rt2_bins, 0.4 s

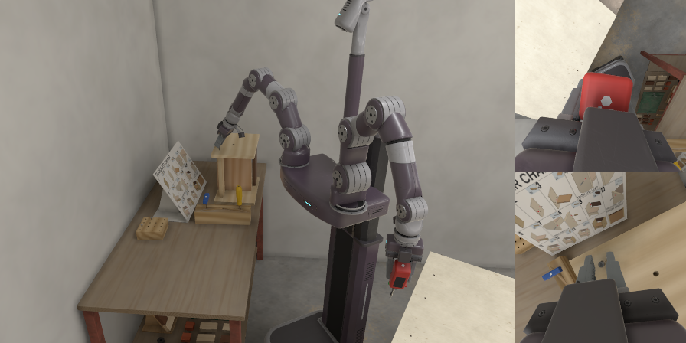R 212 -692 1092, 32 -36 -87, -73 -68 1, 22. L 89 479 1106, 0 0 -100, 77 -64 0, 46. Base. Camera 851 1135 1908, -38 -81 -45, -90 43 0

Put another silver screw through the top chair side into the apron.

0 128 128 146 128 128 128 195 128 128 128 128 128 128 158 128 128 128
